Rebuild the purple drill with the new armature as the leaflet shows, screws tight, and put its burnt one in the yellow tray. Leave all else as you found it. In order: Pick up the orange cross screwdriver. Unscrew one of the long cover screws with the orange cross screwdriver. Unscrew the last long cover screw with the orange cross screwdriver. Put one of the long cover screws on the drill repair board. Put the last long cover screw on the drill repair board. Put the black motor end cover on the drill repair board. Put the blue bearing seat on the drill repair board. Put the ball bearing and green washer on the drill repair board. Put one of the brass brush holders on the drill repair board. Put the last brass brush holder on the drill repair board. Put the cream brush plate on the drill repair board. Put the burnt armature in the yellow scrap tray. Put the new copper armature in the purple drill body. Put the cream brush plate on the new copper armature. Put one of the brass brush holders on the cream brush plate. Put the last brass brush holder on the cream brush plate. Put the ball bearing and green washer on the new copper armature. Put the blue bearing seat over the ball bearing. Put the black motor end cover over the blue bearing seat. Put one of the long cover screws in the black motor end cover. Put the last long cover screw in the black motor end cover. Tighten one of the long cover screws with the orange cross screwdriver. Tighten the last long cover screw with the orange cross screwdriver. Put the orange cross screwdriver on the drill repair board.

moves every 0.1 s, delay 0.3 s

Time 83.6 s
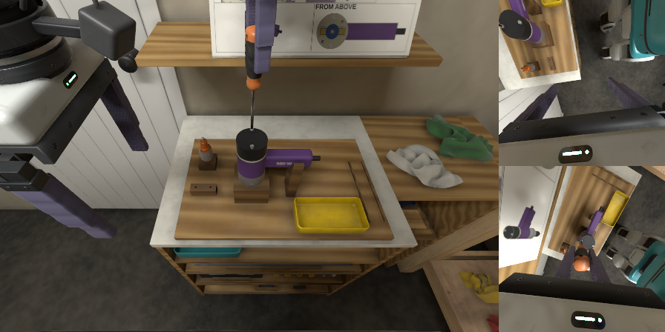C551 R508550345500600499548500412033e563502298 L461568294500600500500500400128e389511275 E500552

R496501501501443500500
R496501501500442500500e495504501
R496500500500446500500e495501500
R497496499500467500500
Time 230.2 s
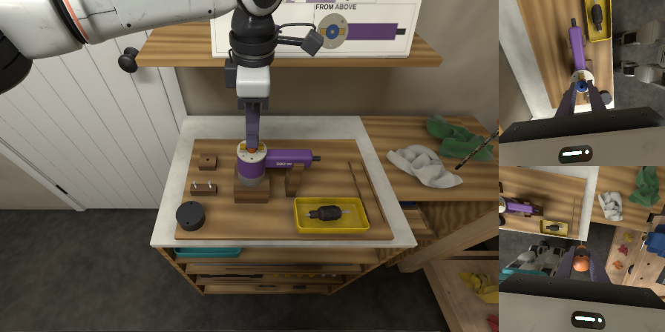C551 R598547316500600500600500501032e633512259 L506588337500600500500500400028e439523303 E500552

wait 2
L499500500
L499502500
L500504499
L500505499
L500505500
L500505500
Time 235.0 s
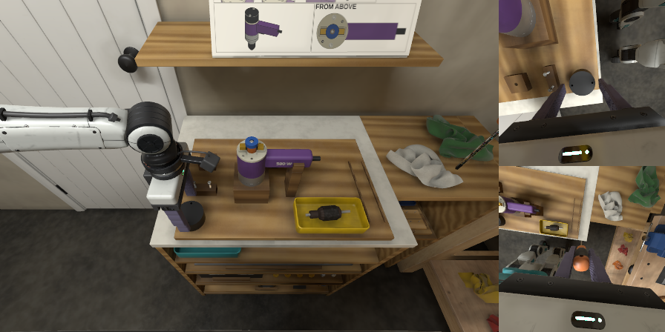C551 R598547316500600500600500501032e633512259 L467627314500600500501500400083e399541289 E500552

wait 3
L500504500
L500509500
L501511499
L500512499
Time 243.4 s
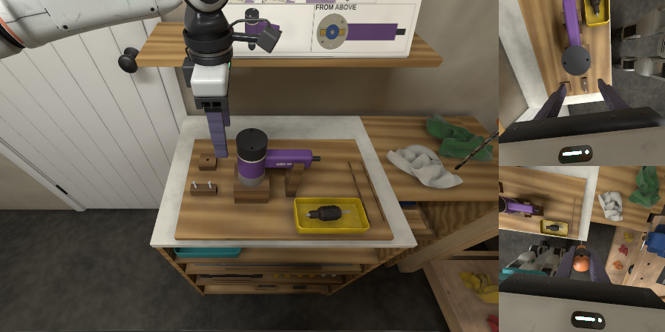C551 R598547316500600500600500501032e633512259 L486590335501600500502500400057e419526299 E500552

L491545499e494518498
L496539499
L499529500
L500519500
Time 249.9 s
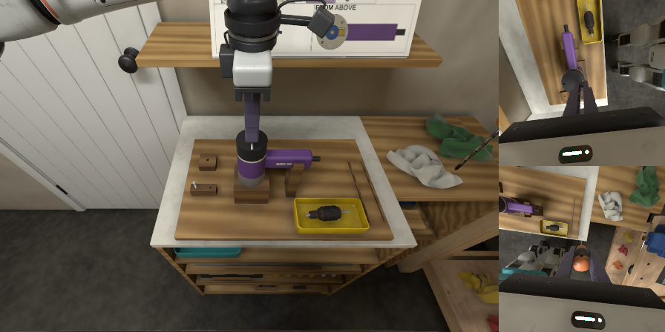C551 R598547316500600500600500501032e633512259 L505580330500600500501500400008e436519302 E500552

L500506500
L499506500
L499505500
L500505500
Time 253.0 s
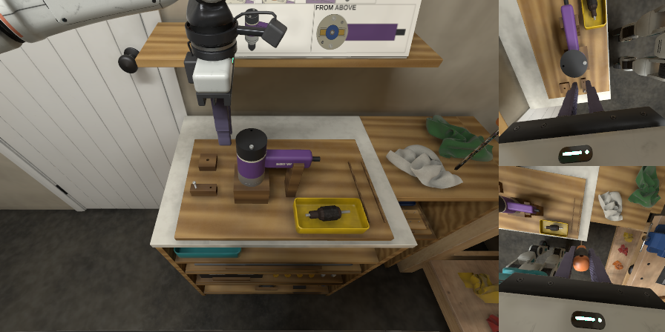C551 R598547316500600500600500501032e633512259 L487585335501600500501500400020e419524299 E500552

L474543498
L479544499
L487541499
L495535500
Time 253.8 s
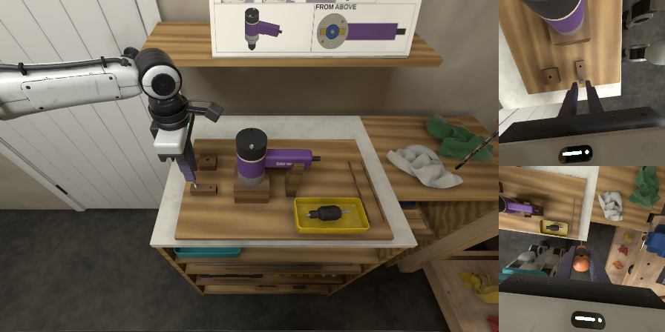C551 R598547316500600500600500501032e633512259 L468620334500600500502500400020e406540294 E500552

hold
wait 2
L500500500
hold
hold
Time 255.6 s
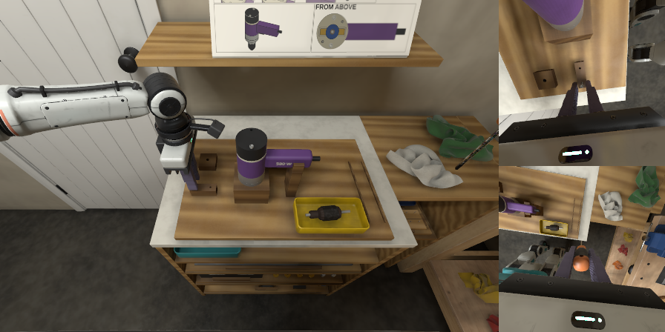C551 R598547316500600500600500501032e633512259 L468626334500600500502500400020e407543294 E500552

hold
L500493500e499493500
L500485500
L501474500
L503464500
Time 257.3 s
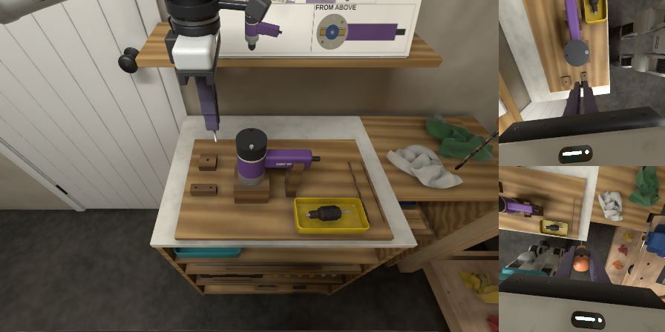C551 R598547316500600500600500501032e633512259 L490574337500600500502500400008e429517300 E500552

L516508508501501499500e516503501
L504510503
L500507501
hold
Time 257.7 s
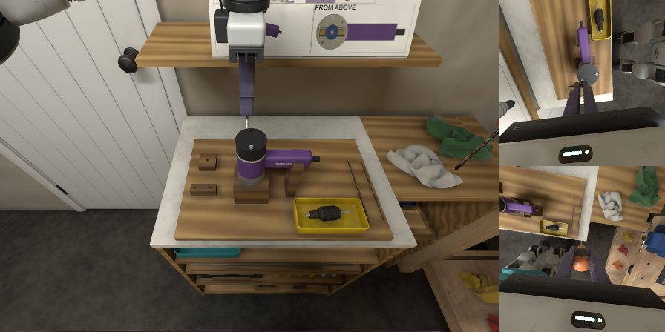C551 R598547316500600500600500501032e633512259 L505573343499600499501499400008e444517302 E500552

hold
hold
hold
hold
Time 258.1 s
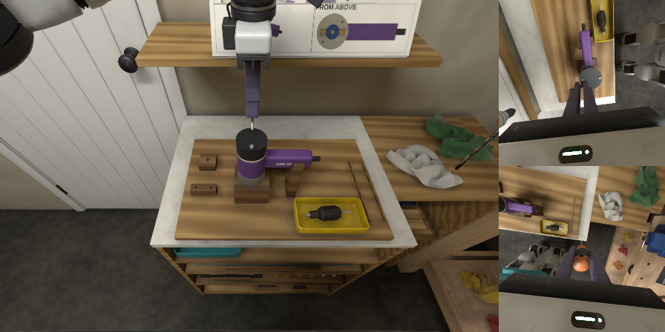C551 R598547316500600500600500501032e633512259 L505576344500600500501500400008e443517302 E500552

hold
L499500500
hold
L499502500
L499504500
L500505500
L500505499
L500505499
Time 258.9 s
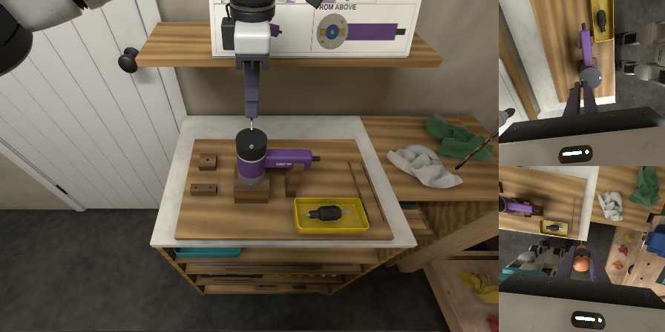C551 R598547316500600500600500501032e633512259 L505576344500600500501500400008e443518302 E500552

L500505500
L500505501
L500505501
L500506500
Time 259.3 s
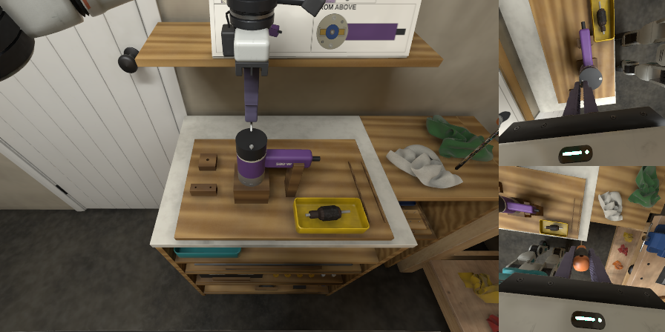C551 R598547316500600500600500501032e633512259 L505578343500600500501500400008e442519303 E500552

L500506500
L500505500
L500505500
L500505500
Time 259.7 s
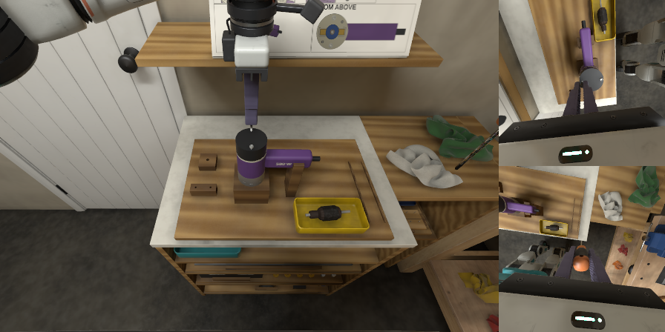C551 R598547316500600500600500501032e633512259 L505581344500600500501500400008e442521303 E500552

L500505499
L500505499
L500506500
L500506500
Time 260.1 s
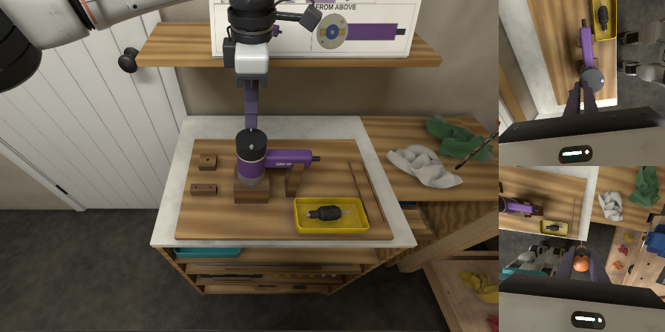C551 R598547316500600500600500501032e633512259 L505583344500600500501500400008e442522303 E500552

L500505500
L500505500
L500505500
L500504500
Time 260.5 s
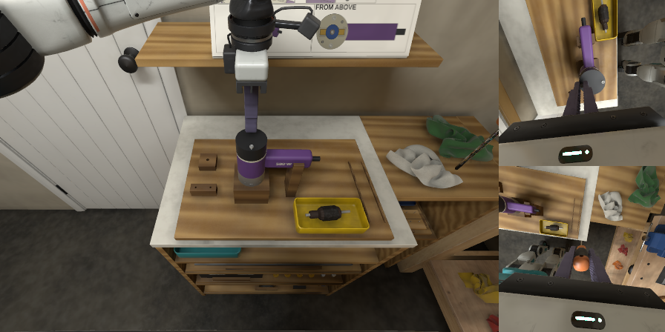C551 R598547316500600500600500501032e633512259 L505586343500600500501500400008e442523303 E500552

hold
L500500500
hold
hold
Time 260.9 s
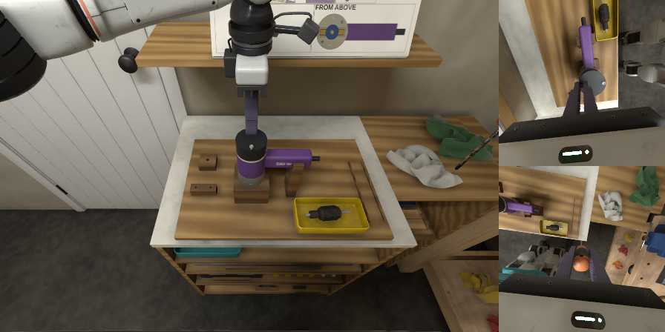C551 R598547317500600500600500501032e633512259 L505587344500600500501500400008e442524304 E500552

hold
hold
hold
L499500500500500500512
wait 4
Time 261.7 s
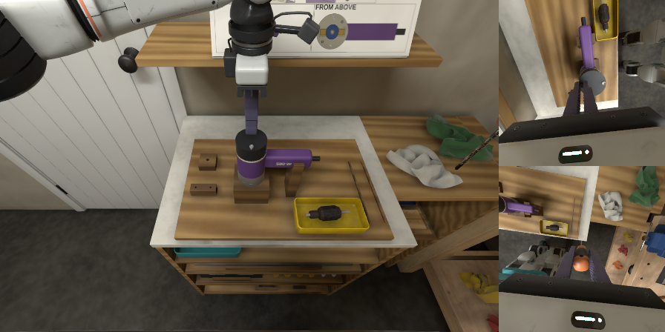C551 R598547316500600500600500501032e633512259 L505587343500600500501500400008e441524303 E500552

hold
L501497500
L500490500
L497484497500500500540
L490480489
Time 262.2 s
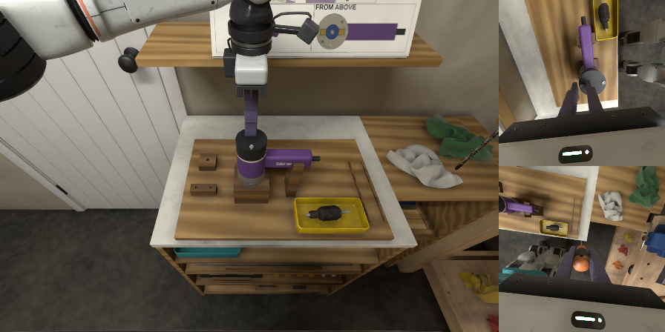C551 R598547316500600500600500501032e633512259 L505586343500600500501500400020e442523303 E500552

R497499500 L480480479
R488499502500499500500 L471485469
R479499504500497500500 L466490463e454493489
R471499505500496500500 L464492461e455493486
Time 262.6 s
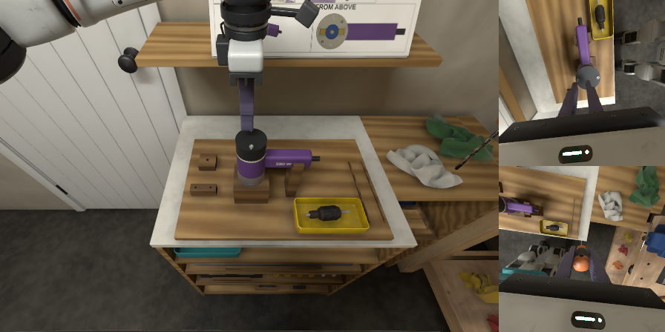C551 R598547316500600500600500501032e633512259 L500578338500600500501500400039e435520302 E500552

R464498506500496500500 L464492460
R457497507500495500500 L464492460
R451498509500494500500e478485523 L464492461
R449498509500494500500e475484523 L464492461
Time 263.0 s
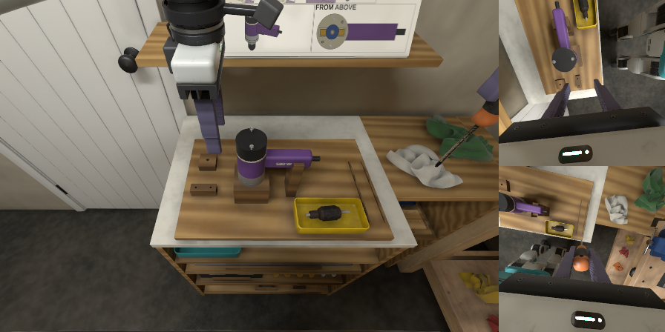C551 R585546319500600500600500506032e629509265 L485574321501600501501501400060e415517296 E500552

R450497509501494501500e472486524 L465492462
R450498508501494501500e470488523 L469493466
R450498508500494501500e467489523 L475494472
R449498509500493501500e464490523 L481496479
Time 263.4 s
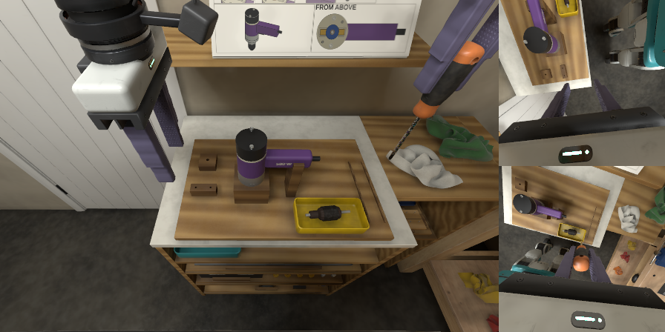C551 R563545322501600500599499515032e617502276 L470570304501600501501501400060e398517285 E500552

R450498509500493500500e462491521 L488497486
R450498509501494500500e460492519 L494499494
R450498509501494501500e460494517 L499500498
R452498509500494501500e459496514
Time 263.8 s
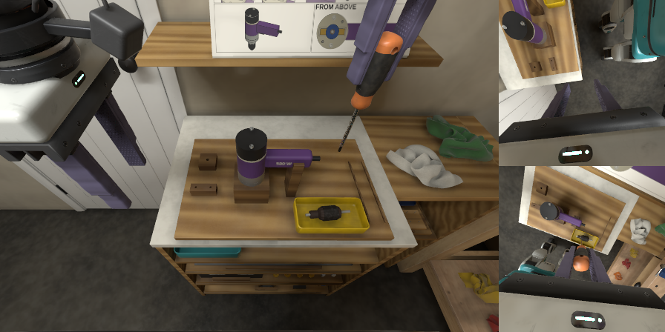C551 R540544326501600499597500525032e600497286 L461568294500600501501501400060e390517278 E500552

R456499508500494500500e460498511
R462502507501494500500e466500509
R467504506501495501500e471501506
R472505506501495501500
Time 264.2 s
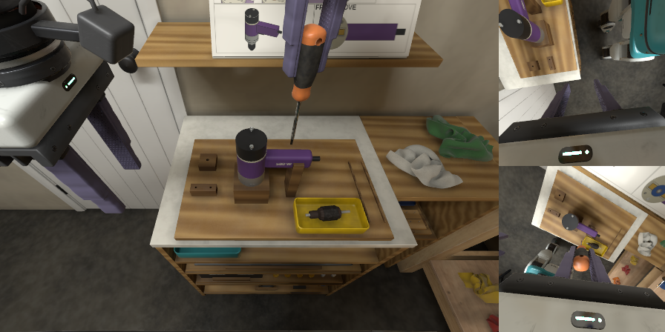C551 R519544329501600499594500534032e581495293 L461568294500600500501500400060e389517277 E500552

R477506505500495500500
R485507503500496500500
R493506502
hold
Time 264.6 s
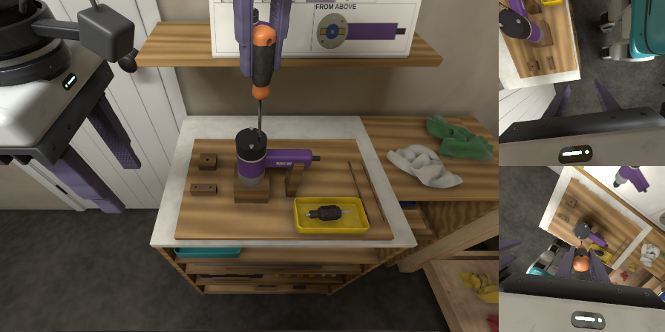C551 R506546332500600500591500542032e569496295 L461568294500600500501500400060e390517278 E500552

L500500500
hold
hold
hold
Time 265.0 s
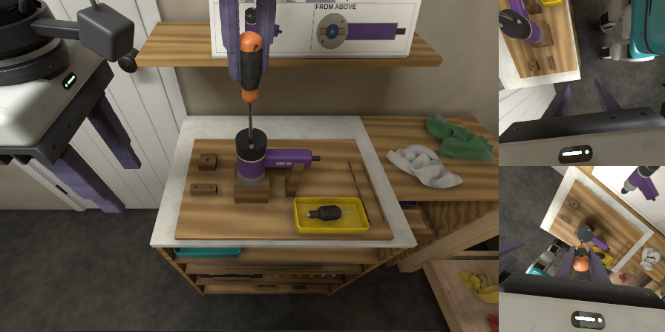C551 R504547332500600500590500543032e567497296 L461568294500600500501500400060e389517278 E500552

R501501499
R502502499
R502505500
R501507500500504500500
R502505501500525500500e503497498
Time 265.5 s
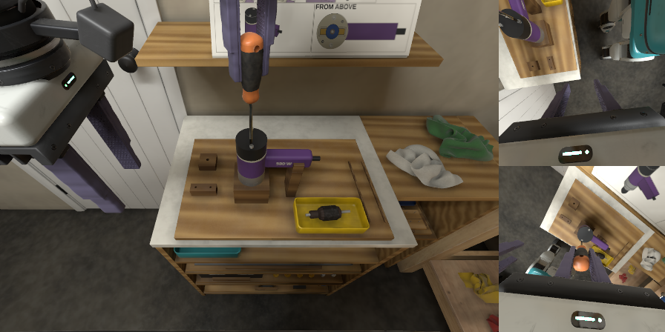C551 R505548332500600500590500543032e568498296 L461568294500600500501500400060e389517277 E500552

R503502501500546500500e503492496
R504501500500555500500
R504501499500557500500e502490494
R503501498500558500500e501488492
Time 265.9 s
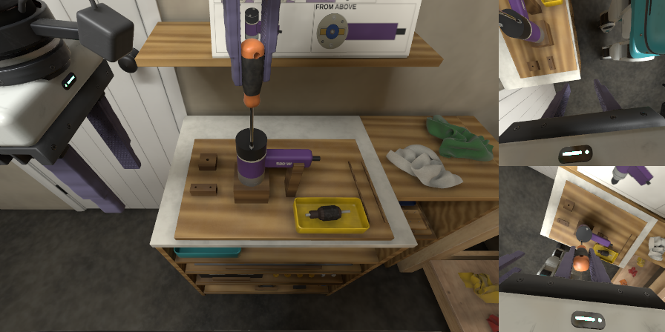C551 R505550332500600500600500507032e569497295 L461568294500600500501500400060e389517278 E500552

R503501498500557500500
R502501497500557500500e500489493
R501501497499558500500
R500501497500557500500e498487491
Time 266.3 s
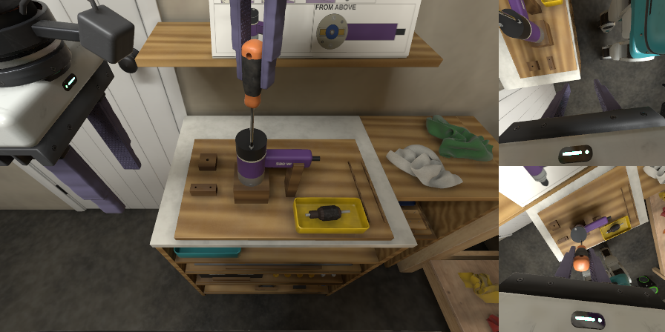C551 R507550332500600501569500427032e571492293 L461568294500600500501500400060e389517278 E500552

R500501496500557500500
R499501496500557500500e496487490
R498501497500557500500e493486488
R497502497500558500500
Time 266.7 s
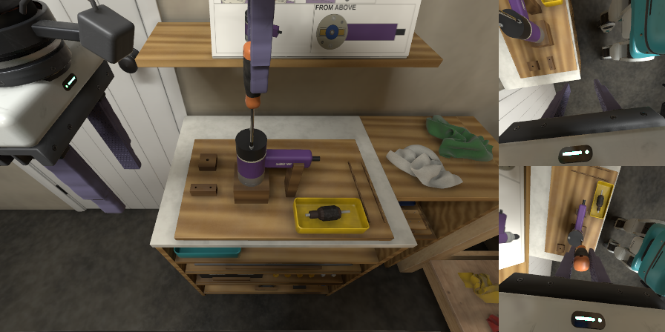C551 R508550330500600500487500401032e570487289 L461568294500600500501500400060e389517278 E500552

R497502498500558500500
R497502499500557500500e496497498
R496502500500557500500e499502502
R496502500500557500500e499503502
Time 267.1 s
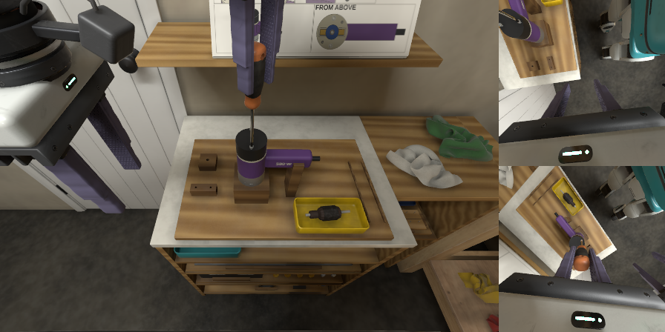C551 R507550329500600500415500448032e567482284 L461568294500600500501500400060e389517278 E500552

R497502501500557500500e499503502
R497502502500557500500e498503502
R497502503500558500500e497502502
R498502503500558500500e498503502
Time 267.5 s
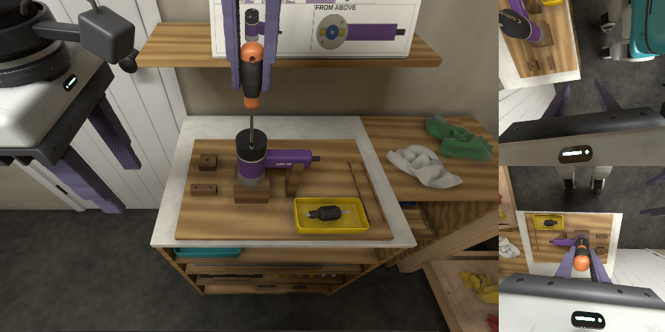C551 R505550328500600500406500533032e566482285 L461568294500600500501500400060e389517278 E500552

R499501503500553500500e498503502
R499497502500532500500
R500493501500507500500e501503503
R501493499500477500500e506506506
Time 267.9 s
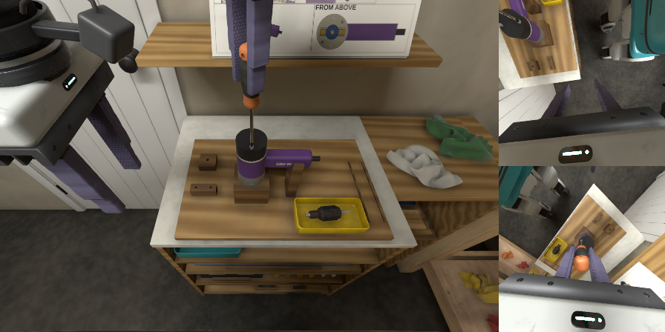C551 R504550329500600500464500593032e565483285 L461568294500600500501500400060e389517278 E500552

R502497498500453500500e509509508
R503500497500444500500
R503500497500443500500e508510508
R503500498500443500500
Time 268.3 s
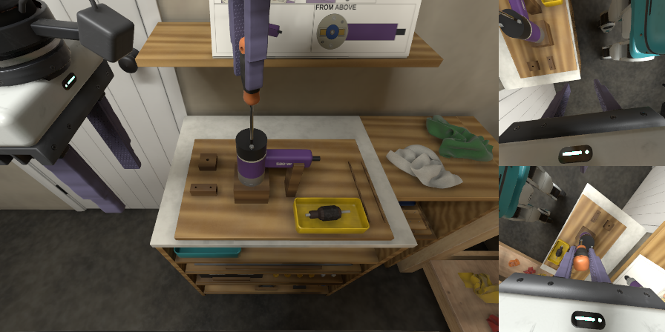C551 R504548329500600500439500580032e567485288 L461568294500600500501500400060e389517278 E500552

R504499499500443499500e505507504
R504500500500443499500e504506504
R504500501500443500500e505509506
R503500502500443500500e505511507
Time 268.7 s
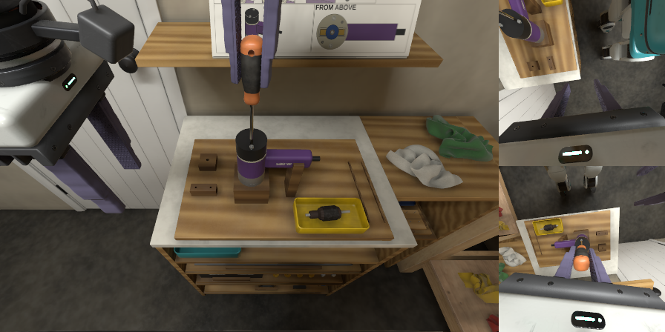C551 R506548328500600500400500503032e570490291 L461568294500600500501500400060e389517277 E500552

R503500502500443500500
R502500503500443499500e501510506
R502500503500443499500
R500500503500443500500e499509505
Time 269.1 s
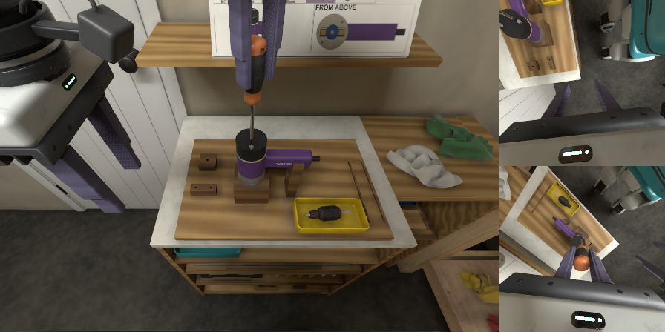C551 R507548329500600500434500425032e572495294 L461568294500600500501500400060e389517277 E500552

R500500504500443500500
R499500504500442500500
R498500504500442500500e497508504
R498500503500443500500e496505503
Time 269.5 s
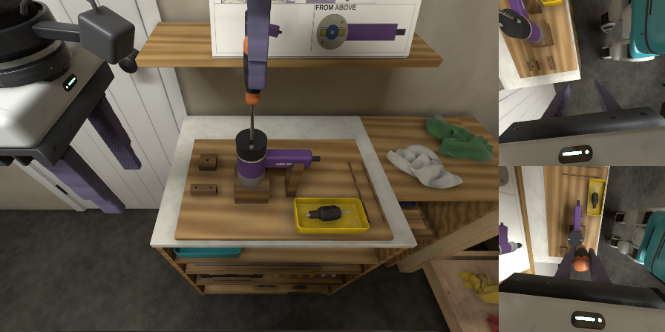C551 R508548331500600500516500401032e572499296 L461568294500600500501500400060e389517277 E500552

R497499502501443500500
R496500501500442500500e497499499
R496500501500442500500e496497499
R496499500500443500500e497503501
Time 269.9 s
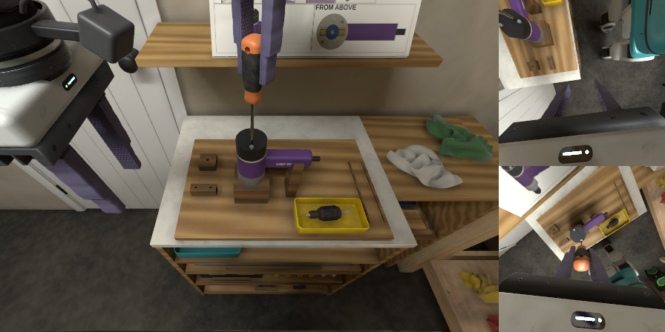C551 R507548332500600500587500450032e570503298 L461568294500600500501500400060e389517278 E500552

R497500500500447500500e497506503
R498500500500467500500
hold
R500500500
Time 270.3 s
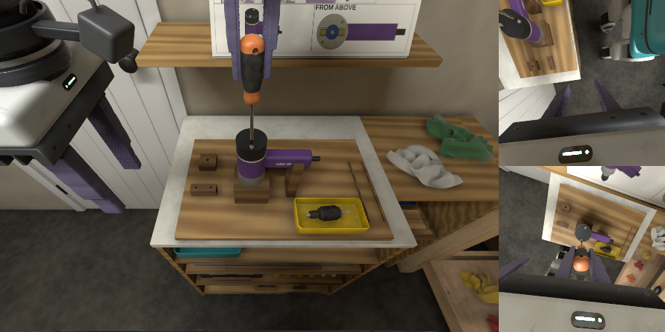C551 R505548332500600500594500534032e568503299 L461568294500600500501500400060e389517277 E500552

R500500500500500500500
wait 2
R501504500
R501507500500504500500
R502505501500524501500
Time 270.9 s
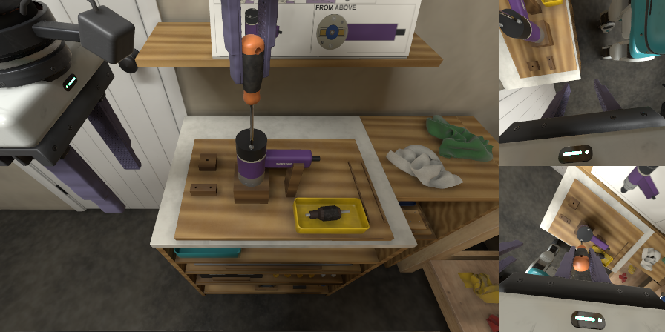C551 R505548332500600500590500543032e568504299 L461568294500600500501500400060e389517277 E500552

R504502501500546500500e504494497
R504501500500556500500e503491496
R503501499500557500500e503492496
R503501498500557500500
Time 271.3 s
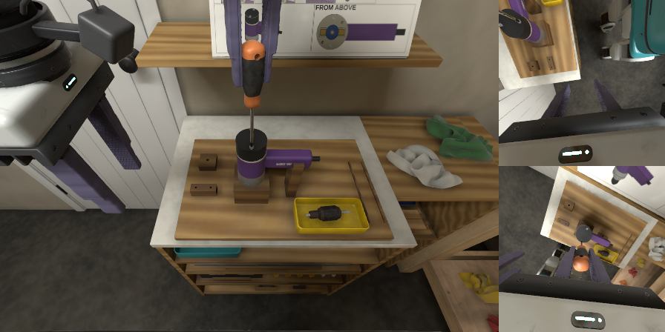C551 R506550332499600500600501507032e570503299 L461568294500600500501500400060e389517278 E500552

R503501498499557500500e503492496
R502501498499558500500
R501501497500558500500e502490495
R501501496500557500500
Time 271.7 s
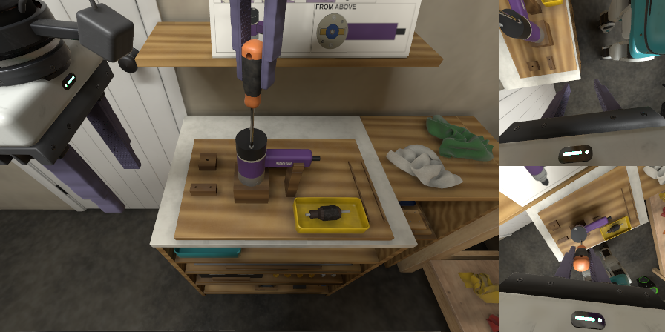C551 R507550332500600500569500427032e572500297 L461568294500600500501500400060e389517278 E500552

R500501497500557500500e501489494
R499501497500557500500
R498501497500557500500e498489493
R498501498500558500500
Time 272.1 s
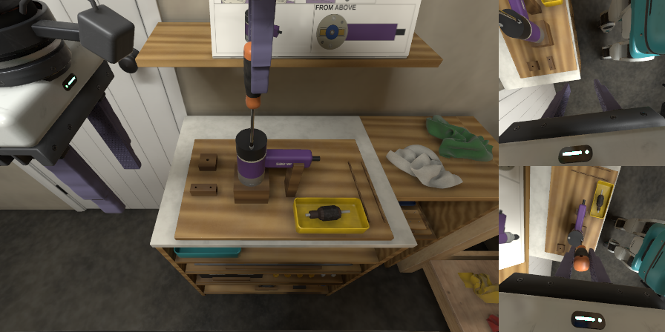C551 R508550330500600500487500401032e573495294 L461568294500600500501500400060e389517278 E500552

R497501498500558500500e496488492
R497501499500557500500
R497502499500557500500e493487491
R497502500500557500500
